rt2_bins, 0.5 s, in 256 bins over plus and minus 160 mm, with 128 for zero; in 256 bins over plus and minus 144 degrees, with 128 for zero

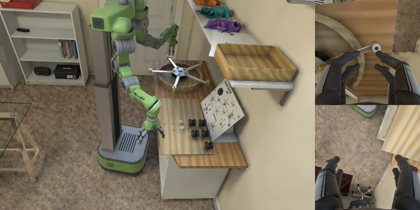R 324 -506 978, 0 -1 -100, 86 52 0, 126, tips 18 -74 147, 18 74 147, -18 74 147, -18 -74 147. L 311 677 923, 0 -1 -100, -12 99 -1, 37, tips 19 27 147, 18 -26 146, -18 -26 146, -18 26 147. Base. Camera 437 -1367 1978, -8 75 -65, 98 16 7

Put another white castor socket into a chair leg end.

0 129 127 127 128 128 128 0 128 128 128 128 128 128 128 128 128 128 128 128 128 126 129 128 128 128 180 128 128 128 128 128 128 128 128 128 128 128 128 149 31 128
